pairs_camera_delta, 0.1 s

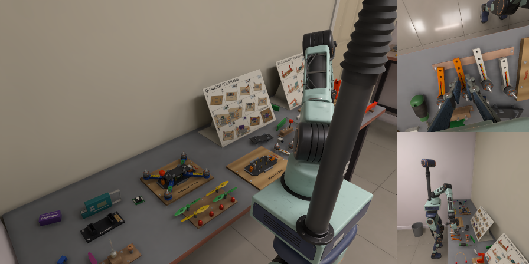R 513 51 1435, -11 77 63, -74 37 -57, 15. Base. Camera 833, -1 -85 -53

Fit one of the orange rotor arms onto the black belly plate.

position x=+0 y=-7 z=-4 rotation rx=+0.0 ry=+0.0 rz=+0.0 grip=-5 | base forward=+0 left=+0 turn_left=+0.0
